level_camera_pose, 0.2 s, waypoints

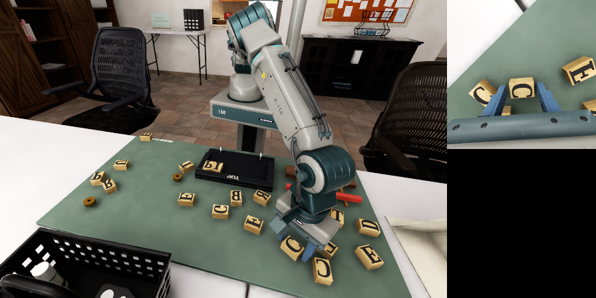R 165 437 250, 0 100 0, -65 0 76, 53. Base. Camera 476, 1 57 82, 100 -1 0
R541609312500600500435500576053 B500500500

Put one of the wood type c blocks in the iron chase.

R541609312500600500435500576001
